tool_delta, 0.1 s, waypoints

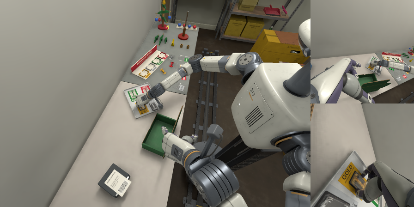R -86 889 625, -15 93 34, -91 0 -41, 22, tips 15 21 124, 15 72 125, 7 44 71, -10 40 63, -21 39 57. L 93 479 218, 29 69 66, 94 -10 -32, 72, tips 15 12 123, 15 -106 124, 6 -43 74, -10 -40 66, -22 -39 60. Base. Camera 909, 2 81 59, 100 -2 0

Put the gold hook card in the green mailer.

R500500500500500500485t501509499i501492499m500500498r500500498l501500499 L500501500500500500499t500500500i500500500m500500500r500500500l500500501 B500500500
